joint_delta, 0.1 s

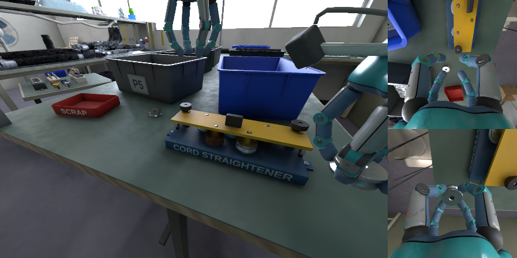R joints 81 39 -71 125 86 -92 143, 324 -88 99, 0 0 -100, 74 -67 0, 32, tips 0 -23 122, 22 0 122, 0 23 123, -24 0 122. L joints 90 49 -66 100 -83 96 -67, 464 154 193, 0 0 -100, -73 -69 0, 38, tips 0 26 123, 25 0 123, 0 -26 123, -25 0 123. Torso joints 361. Base. Head 22 32. Camera 161 33 212, 78 31 -54, 37 -93 0

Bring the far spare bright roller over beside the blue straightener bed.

R468445453463430525510485t500521488i471503483m501471483r530503483 L500500500500500500500501t500500500i500500500m500500500r500500500 B500500500
